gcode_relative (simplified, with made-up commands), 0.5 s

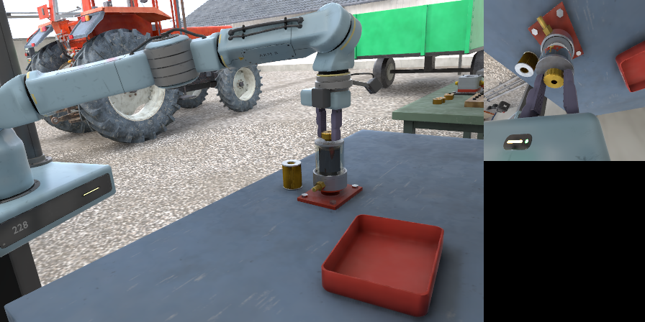R 715 280 139, -1 0 -100, 81 -58 0, 29. Base. Camera 850 -453 324, -41 86 -30, 91 40 -9

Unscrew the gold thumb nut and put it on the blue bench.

G91 G1 X0.6 Y13.8 Z0.2 A0.5 B-0.2 C58.2 S0.3
